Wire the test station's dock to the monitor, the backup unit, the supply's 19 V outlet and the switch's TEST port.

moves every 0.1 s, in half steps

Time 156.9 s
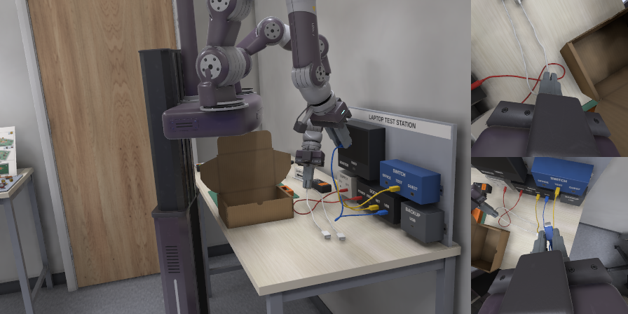C513 R569557526544582537564500423016e531442510 L556612606480588458410500543002e568492631

L518500577
L519500578
L518504577
L517512572
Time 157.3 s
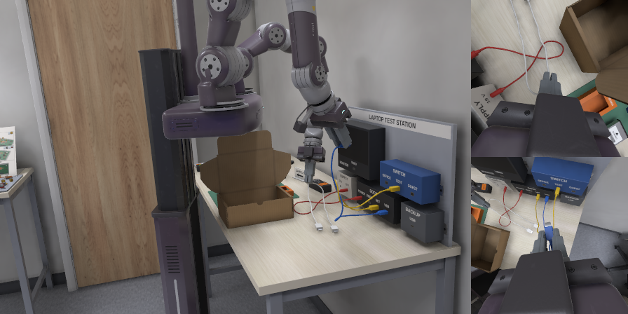C513 R569557526544582537564500423016e530442510 L560612622480588457409500543002e569492647

L514528565
L510542553
L506548538
L502548526
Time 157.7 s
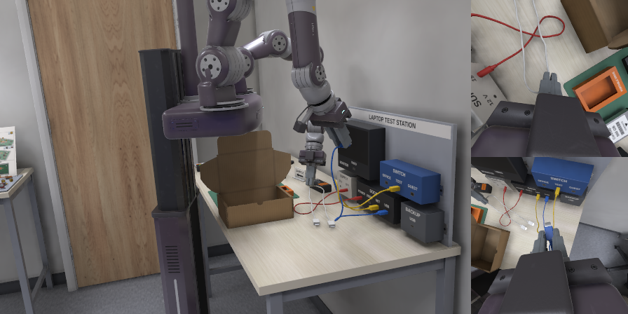C513 R569557526544582537564500423016e530442510 L563620634480588457410500543002e568500656

L500544517
R499500498 L501536514
R507512500500504500500 L500528513
R518526501500508500500 L500520510499500498518
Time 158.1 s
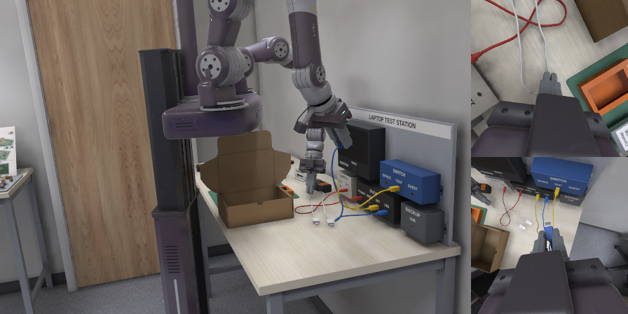C513 R570558526544582536563500422016e531443510 L563628638480588458410500543002e567508658

R527538502500510500500
R534546502500512500500
R541556501499516498500
R546564501499518498500 L499494498
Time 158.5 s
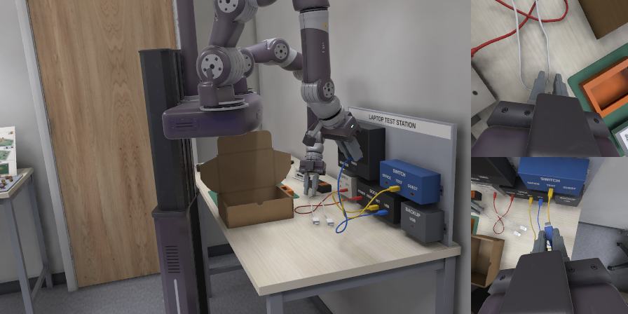C513 R578568527547582532556501417016e540453511 L563630638480588457410500543020e567510659

R548568501499518498500 L498478497
R550568503500518500500 L498458494500500500506
R550568503500520500500 L500438487500498500500
R548568501499520498500 L499428476500496500506
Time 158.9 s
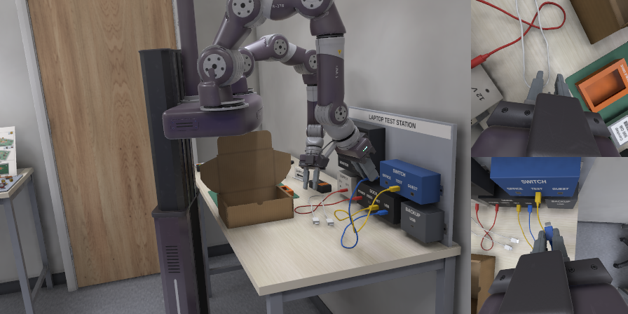C513 R589583528551582526544501410016e550468514 L564622637481588457409500542026e567502658

R547564499499518498500 L499430448500488500500
R544560502499518498500 L500438420501482502506
R538554501499516498500 L498452401501476502500
R534548499500514500500 L499464396498474501505
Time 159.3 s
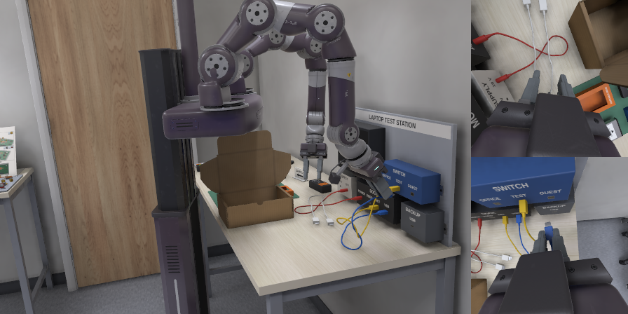C513 R599597528554582519533500406016e556481518 L564609622486589456405500531038e569488646

R530540500500512500500 L498474391497472500500
R524532502499510498500 L499482393499470498500
R517524500499508498500 L499496396500472500500
R513518500500506500500 L500506400498474501500
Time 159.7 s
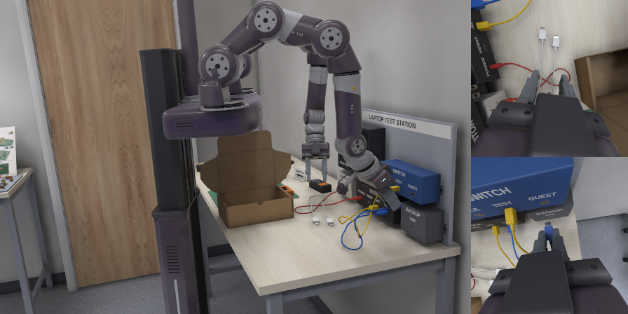C513 R605605529556582515526500403016e559490521 L565606599495589454401500511043e567485626

R506510501 L501512412497476500500
L501512422499478498503
L501512434499482498500
L499510446499486498500
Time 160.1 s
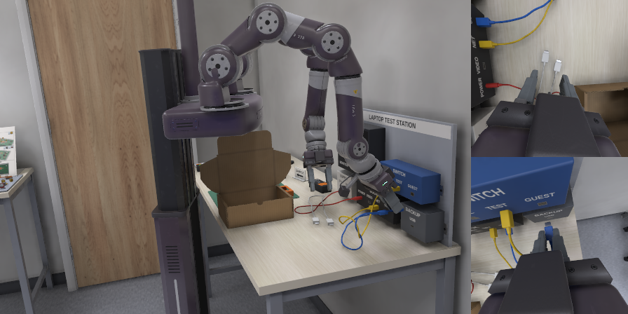C513 R606606529556582514525500403016e560491522 L565608582502589454400500495046e563488609

L500506457499488498500
L499504468500490500500
L500502483
hold
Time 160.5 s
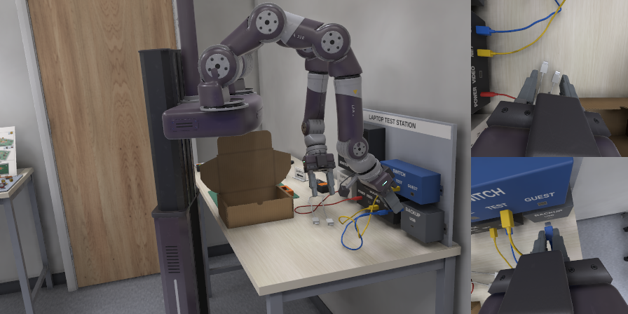C513 R606606529556582514525500403016e560491521 L565609575505589454401500489046e561489602

hold
hold
hold
hold
hold
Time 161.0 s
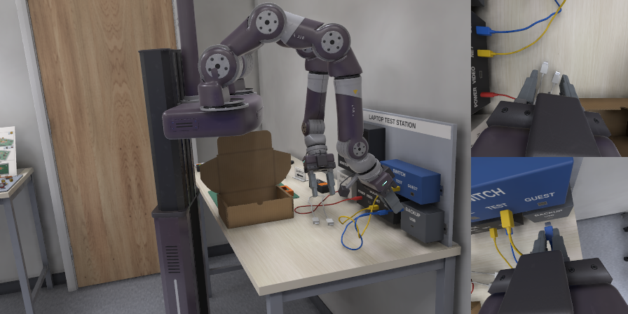C513 R606606529556582514525500403016e560491521 L566610574505588454401500489046e561489602

R501512502
R503530500
R503542500
R506546501
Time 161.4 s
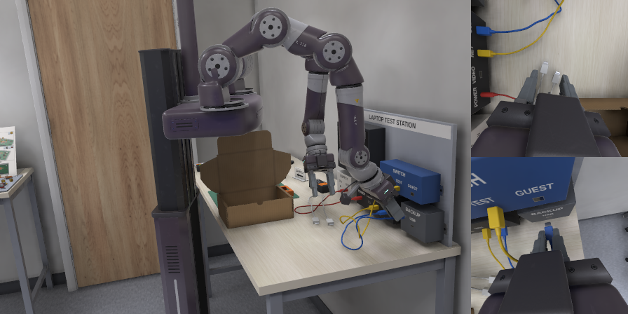C513 R607612529556582515525501403016e560497521 L566610574505588454401500488046e561489602

R507542502
R510534503
R512520503 L497498500
R514510505
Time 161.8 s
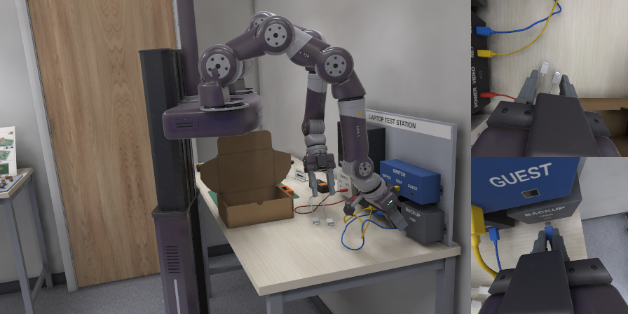C513 R609620529556582515525501403016e561505522 L566610574505588454401500488046e561489602

R512502506
R511500504
R510498503
R510498503
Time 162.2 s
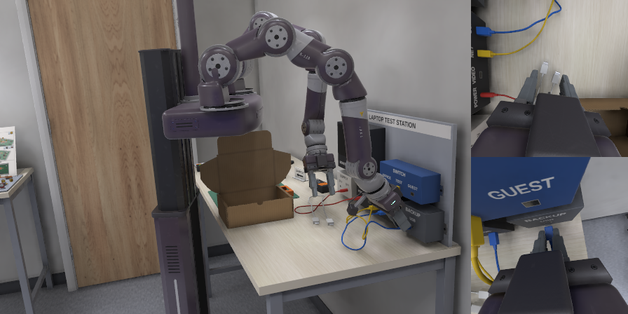C513 R612620530555582514524500403016e562506523 L565609574505588454401500489046e561489602

R514498505
R518498507
R516498508
hold
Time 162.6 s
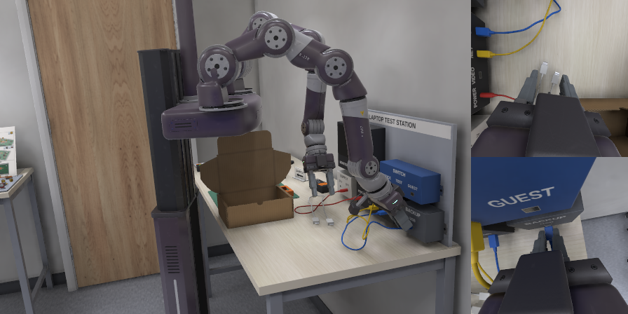C513 R613620530555583514524500403016e562506523 L565609574505588454401500489046e561489602

hold
R516498508503498490500
R519500508503498488500
R519498508501498494500
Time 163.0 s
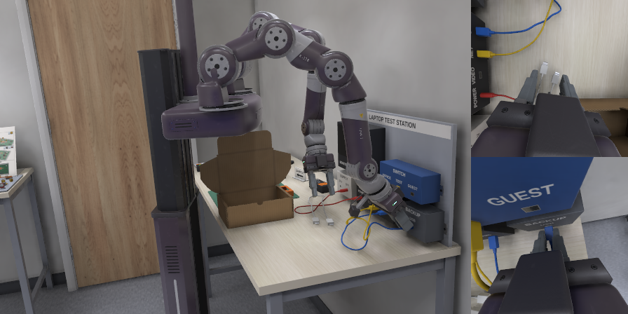C513 R613621530558580515524500403016e562507523 L565609574505588454401500489046e561489602

R519496508498498504500
R522494509497498510500
R522494509499498508500
R522496509502500496500
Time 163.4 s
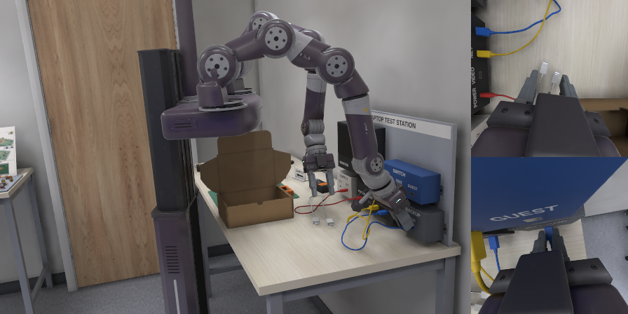C513 R614620530551585513525500403016e563506524 L565609574505588454401500489046e561489602

R522498509504500485500
R522498509504500485500
hold
hold
R524496509
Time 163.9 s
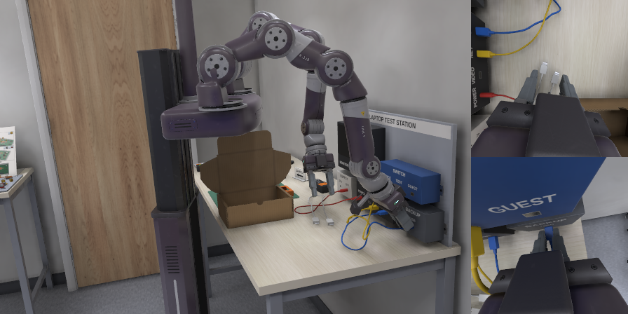C513 R614621530555583514524500403016e562507524 L565609574505588454401500489046e561489602

R524494509
R519494508
R512494506501498494500
R504494505502498496500
R498494504
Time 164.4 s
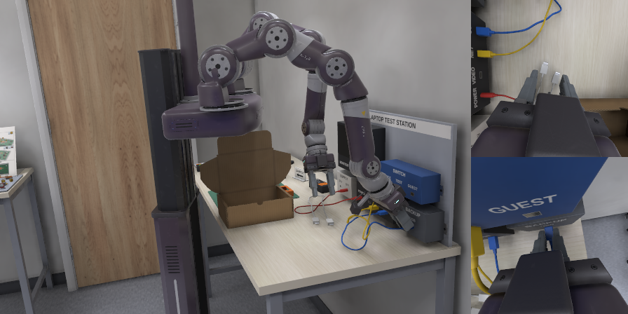C513 R614621530555583514524500403016e562506524 L566610574505588454401500488046e561489602

R497496502
R497494502500500497500
hold
hold
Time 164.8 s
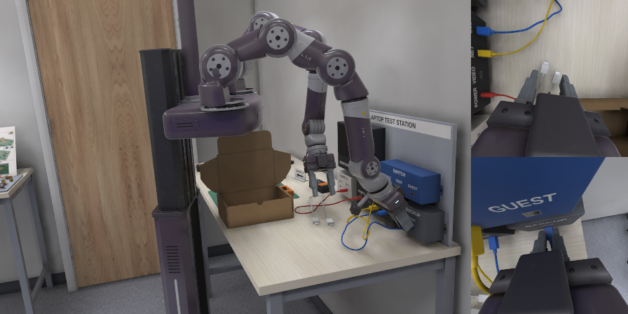C513 R614621530555582514524500403016e562506523 L566610574505588454401500488046e561489602

R498494504 L505514494500504500495
R498496504502498499513 L510532487500508500489
R500496503 L512548483499510498500
R497494502 L512556486499508498500
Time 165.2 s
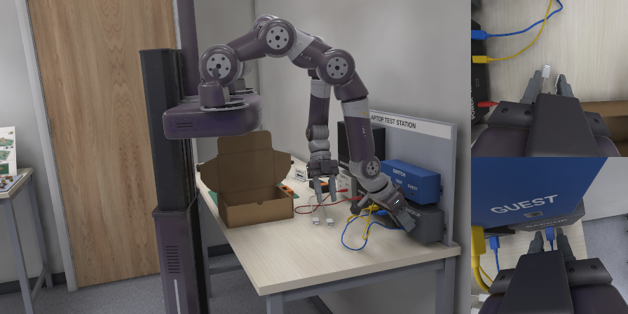C513 R614620530555582515525500403029e562506523 L568616572503588453400500493035e563495600

R490482500 L510556490500506500500
R483466498 L505552494e494554499
R478450494 L500542497
R470440493498500501505 L498532501
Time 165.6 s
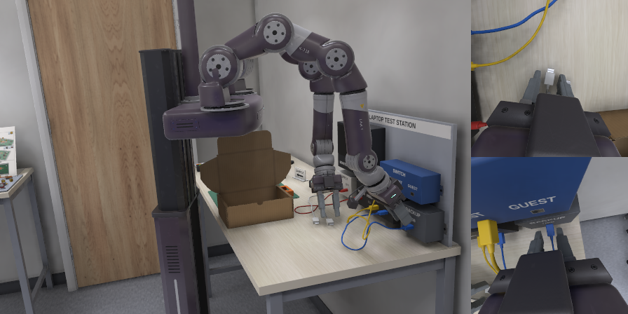C513 R611614529555582515525501403029e561499522 L569627570501588453400499496035e562507600

R463430491498500504500 L497520502
R459424489499500506506 L498514501
R456426485498500507500 L500508500
R455430484499500508505 L498508501
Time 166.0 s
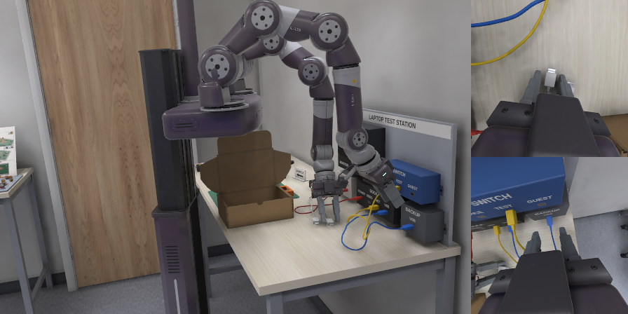C513 R603599527553584513525500403040e557483521 L569631570502588453400500496035e562511600

R458438487499500508500
R465446486499500508503
R470454487499500508500
R474462489498500507500
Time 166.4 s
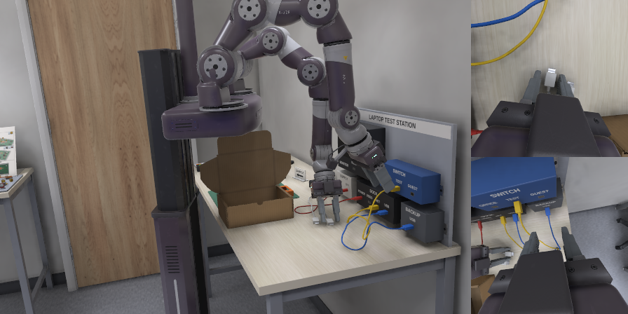C513 R595588524549586513525500403048e552469519 L569631570502588453400500496035e562511600

R480470493499500506500
R484476495
R492484499500500503500
R496494501498500501503
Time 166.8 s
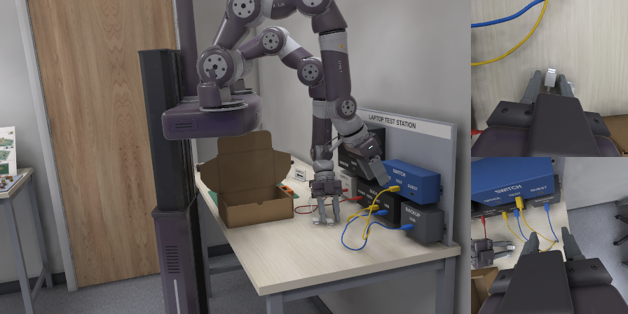C513 R591582522546588512524501403048e549464518 L569631570502588453400500496035e562511600

hold
hold
hold
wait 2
L498506501500500500465
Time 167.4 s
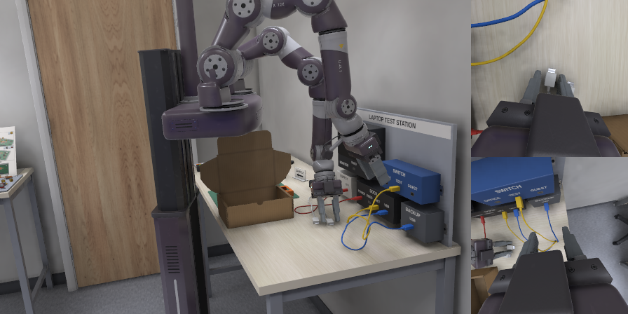C513 R591582522546588512524500403051e549464518 L569631570502588453400500496035e562511600

L498504501
hold
hold
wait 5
L496502501
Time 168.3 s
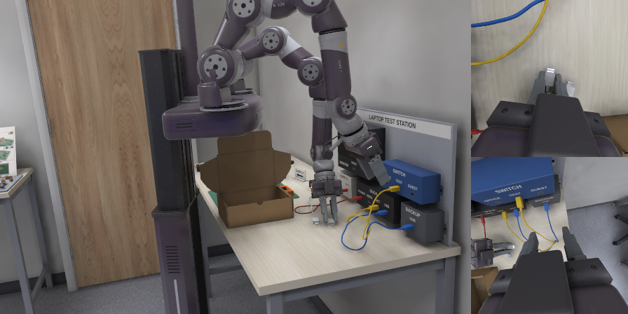C513 R591582522546588512524500403051e549464518 L569631570502588453400501496020e562511600

L496496501
L496480501
L498458501500498500500
L504438502500490500500
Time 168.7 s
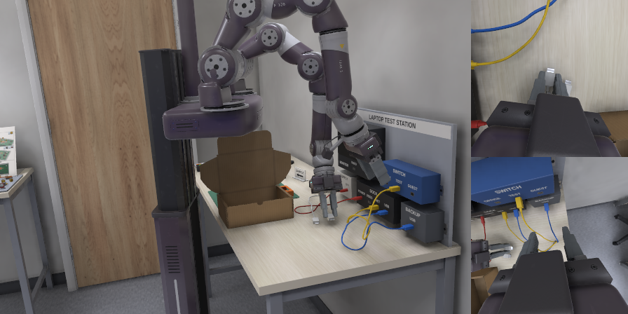C513 R592582522546588512524500403051e549464518 L569625570503588453400501494020e562507600

L510432503500478500500
L516444505501464502500
L520462507500452503500
L524476509500446500500
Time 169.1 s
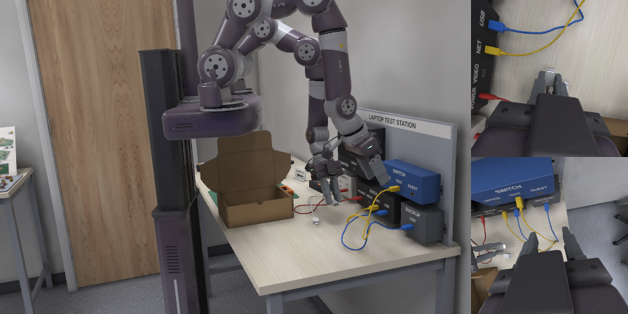C513 R591582522546588512524500403051e549464518 L573615571515588456406499466020e560495600

L526484511499446498500
L526488511500446500500
L524490512502446499500
L524490512502446499500
